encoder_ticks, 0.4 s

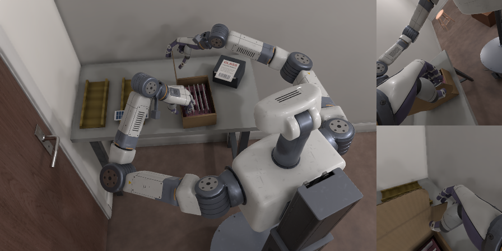R joints 83 19 -68 71 76 -50 44, 702 57 983, -4 58 -81, 95 26 14, 60, tips 15 10 125, 24 85 125, 7 85 125, -10 40 66, -21 39 59. L joints 65 43 -35 110 108 -97 -45, 449 147 987, 14 -8 -99, 30 95 -4, 23, tips 15 -28 124, 21 -67 125, 4 -65 125, -12 -65 122, -27 -67 109. Torso joints 567. Base. Camera -284 435 2049, 52 -22 -83, -44 -90 -4
2991,2261,1272,2857,2916,1478,2547,60,15,10,125,24,85,125,7,85,125,-10,40,66,-21,39,59,2789,2539,1645,3294,3278,946,1539,23,15,-28,124,21,-67,125,4,-65,125,-12,-65,122,-27,-67,109,567,0,0,2048

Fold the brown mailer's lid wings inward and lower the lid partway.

2985,2258,1230,2899,2809,1502,2698,60,15,10,125,24,85,125,7,85,125,-10,40,67,-21,39,59,2765,2537,1634,3293,3251,961,1517,15,15,-33,124,21,-62,125,4,-61,125,-12,-57,122,-28,-58,109,567,0,0,2048
